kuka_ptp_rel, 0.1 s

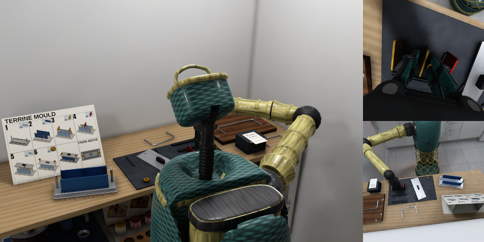R joints 104 59 76 103 97 87 -142, 739 -348 72, 0 0 -100, -8 100 0, 30. Torso joints 590. Base. Camera -885 509 1073, 82 -38 -43, -41 -91 1

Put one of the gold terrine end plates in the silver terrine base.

PTP_REL {A1 -0.06, A2 -0.08, A3 -0.03, A4 -0.10, A5 -0.02, A6 -0.08, A7 -0.02}
